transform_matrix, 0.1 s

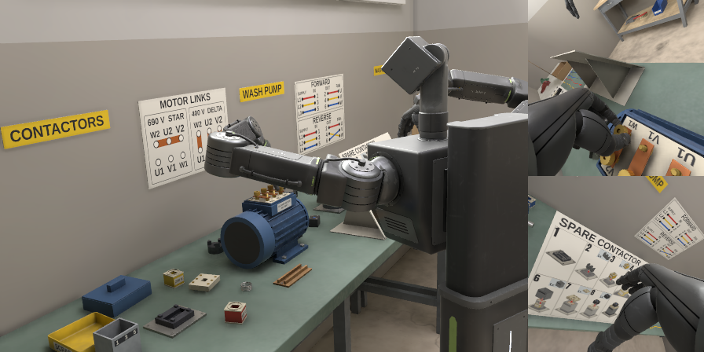R 382 -265 302, 0 0 -100, 100 0 0, 81, tips 13 -10 103, 18 89 104, 3 90 105, -11 90 102, -24 88 86. L 511 143 198, 0 2 -100, 2 100 2, 4, tips 15 -28 104, 13 -53 105, 6 -38 53, -8 -34 48, -18 -33 44. Base. Camera -795 920 599, 85 -47 -23, -50 -86 -7
right matrix: 0.000 1.000 -0.001 0.382 1.000 0.000 -0.001 -0.265 -0.001 -0.001 -1.000 0.302; gripper: 0.081; thumb: 0.013 -0.010 0.103; index: 0.018 0.089 0.104; middle: 0.003 0.090 0.105; ring: -0.011 0.090 0.102; little: -0.024 0.088 0.086
left matrix: -1.000 0.015 0.005 0.511 0.015 1.000 0.020 0.143 -0.005 0.020 -1.000 0.198; gripper: 0.004; thumb: 0.015 -0.028 0.104; index: 0.013 -0.053 0.105; middle: 0.006 -0.038 0.053; ring: -0.008 -0.034 0.048; little: -0.018 -0.033 0.044
base: 0.000 0.000 0.000

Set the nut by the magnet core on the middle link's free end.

right matrix: 0.000 1.000 -0.003 0.382 1.000 0.000 0.001 -0.266 0.001 -0.003 -1.000 0.302
left matrix: -0.943 0.332 0.005 0.512 0.332 0.943 0.002 0.142 -0.004 0.003 -1.000 0.200; gripper: 0.000; thumb: 0.013 -0.039 0.101; index: 0.015 -0.041 0.101; little: -0.018 -0.034 0.043
